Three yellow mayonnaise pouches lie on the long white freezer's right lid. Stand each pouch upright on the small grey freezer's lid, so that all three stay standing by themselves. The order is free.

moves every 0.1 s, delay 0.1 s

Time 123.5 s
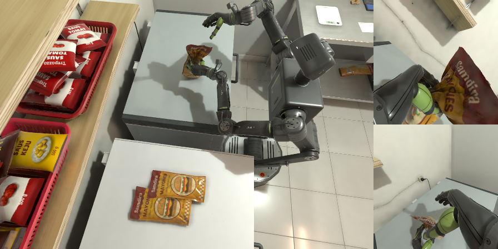C563 R521697490434572479470500595088t515495625i521598625m504598625r488599622l472599605e600694532 L503744488470509595595501530040t507495623i522443628m505439627r488428621l472407608e548759377

Lt508483500r500500501l500501500
Lt508482500
R502498497 L502496497i499513496r500501500
Lt509481500
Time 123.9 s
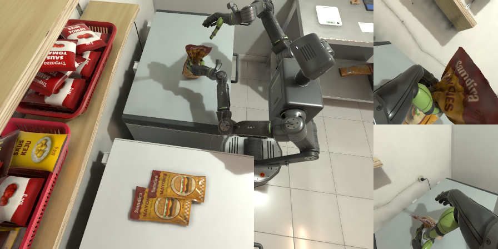C563 R521697490434572479470500595088t515495625i521598625m504598625r488599622l472599605e600694532 L502744488470509595595501530041t507495623i522441628m504438627r488427622l473412610e548759377

Lr500502499
Lr500501500
hold
hold
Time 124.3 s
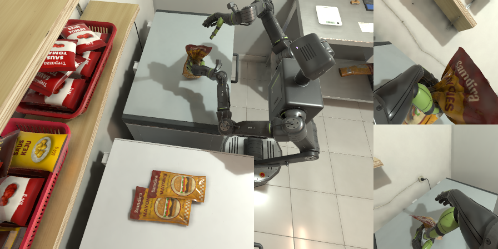C563 R521697490434572479470500595088t515495625i521598625m504598625r488599622l472599605e600694532 L503744487470509595595501530041t507495623i522441628m504438627r488428621l473413610e548759377

hold
hold
Lt508481500
hold
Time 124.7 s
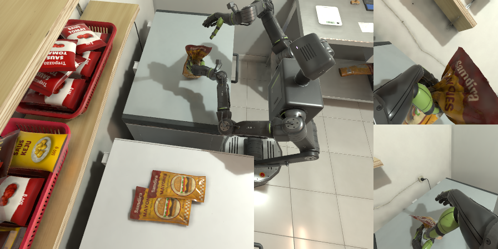C563 R521697490434572479470500595088t515495625i521598625m504598625r488599622l472599605e600694532 L503744487470509595595501530041t507495623i522441628m504438627r488428622l473413610e548759377

hold
hold
hold
hold
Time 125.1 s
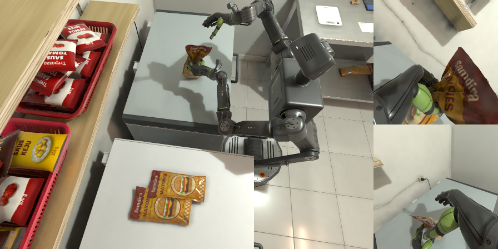C563 R521697490434572479470500595088t515495625i521598625m504598625r488599622l472599605e600694532 L503744487470509595595501530041t507495623i522441628m504438627r488428622l473413610e548759377

hold
hold
hold
hold
hold
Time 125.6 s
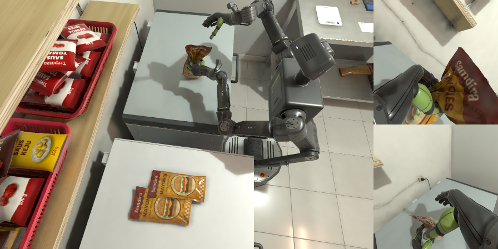C563 R521697490434572479470500595088t515495625i521598625m504598625r488599622l472599605e600694532 L503744487470509595595501530041t507495623i522441628m504438627r488428622l473413610e548759377

hold
hold
hold
hold
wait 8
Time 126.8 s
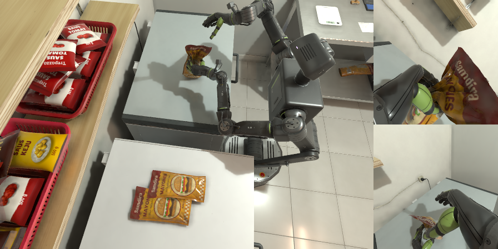C563 R521697490434572479470500595088t515495625i521598625m504598625r488599622l472599605e600694532 L503744487470509595595501530041t507495623i522441628m504438627r488428622l473412610e548759377

hold
hold
hold
Lr500501500
hold
hold
Lr500502500
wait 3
Lr500502499
hold
hold
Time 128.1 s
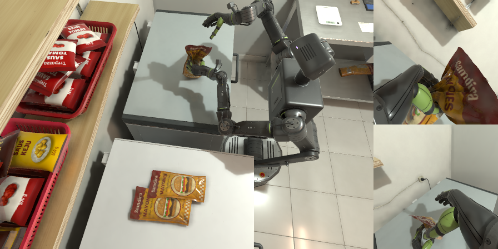C563 R521697490434572479470500595088t515495625i521598625m504598625r488599622l472599605e600694532 L503744487470509595595501530041t507495623i522441628m504438627r488429622l473411609e548759377

Lr500501500
hold
hold
hold
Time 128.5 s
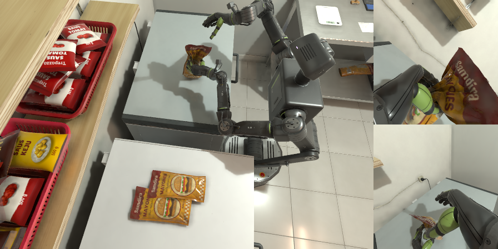C563 R521697490434572479470500595088t515495625i521598625m504598625r488599622l472599605e600694532 L503744487470509595595501530041t507495623i522441628m504438627r488429621l473411609e548759377

hold
hold
hold
hold
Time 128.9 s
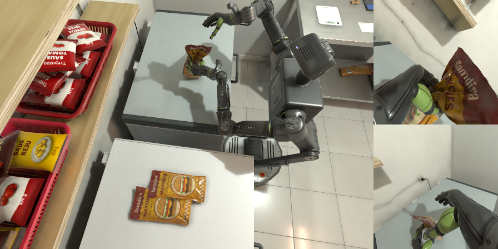C563 R521697490434572479470500595088t515495625i521598625m504598625r488599622l472599605e600694532 L503744487470509595595501530041t507495623i522441628m504438627r488429621l473411609e548759377

hold
hold
hold
hold
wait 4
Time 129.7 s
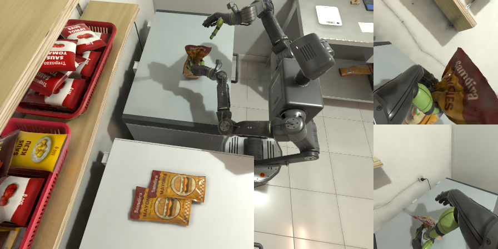C563 R521697490434572479470500595088t515495625i521598625m504598625r488599622l472599605e600694532 L503744487470509595595501530041t507495623i522441628m504438627r488430621l473411609e548759377

hold
hold
hold
hold
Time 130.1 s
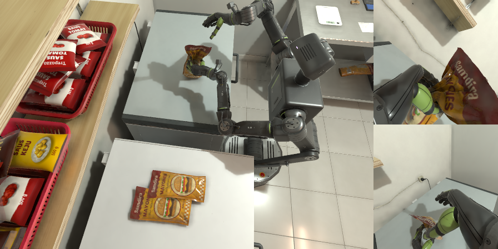C563 R521697490434572479470500595088t515495625i521598625m504598625r488599622l472599605e600694532 L503744487470509595595501530041t507495623i522441628m504438627r488430621l473411609e548759377

hold
hold
hold
hold
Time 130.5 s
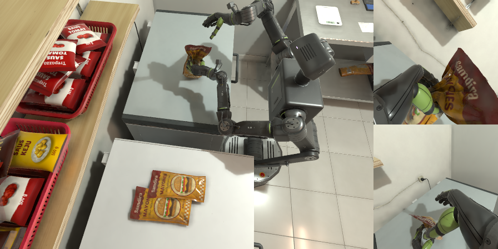C563 R521697490434572479470500595088t515495625i521598625m504598625r488599622l472599605e600694532 L503744487470509595595501530041t507495623i522441628m504438627r488430621l473411609e548759377

hold
hold
hold
hold
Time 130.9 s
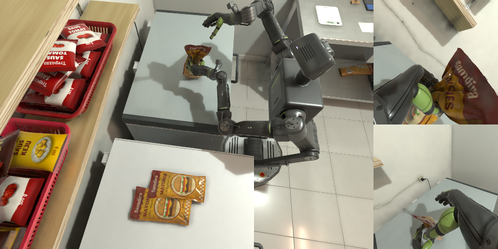C563 R521697490434572479470500595088t515495625i521598625m504598625r488599622l472599605e600694532 L503744487470509595595501530041t507495623i522441628m504438627r488430621l473411609e548759377

hold
hold
hold
hold
hold
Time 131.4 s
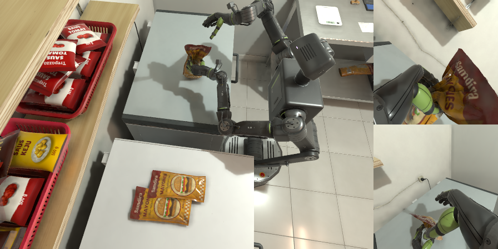C563 R521697490434572479470500595088t515495625i521598625m504598625r488599622l472599605e600694532 L503744487470509595595501530041t507495623i522441628m504438627r488430621l473411609e548759377

hold
hold
hold
hold
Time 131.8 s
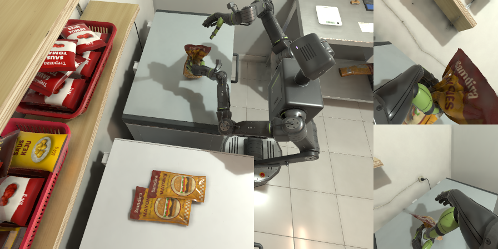C563 R521697490434572479470500595088t515495625i521598625m504598625r488599622l472599605e600694532 L503744487470509595595501530041t507495623i522441628m504438627r488430621l473411609e548759377

hold
hold
hold
hold
